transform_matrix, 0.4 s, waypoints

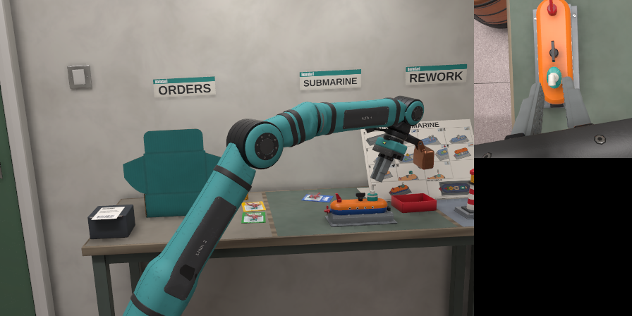R 255 -802 942, 4 41 -91, 99 -10 0, 23. Base. Camera -933 0 1310, 94 -27 -20, -29 -96 -5
matrix: 0.094 0.995 0.041 0.255 0.904 -0.102 0.415 -0.802 0.417 -0.002 -0.909 0.942; gripper: 0.023
base: 0.000 0.000 0.000

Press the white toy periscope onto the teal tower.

matrix: 0.100 0.995 0.024 0.253 0.969 -0.103 0.223 -0.808 0.224 0.001 -0.975 1.016; gripper: 0.050
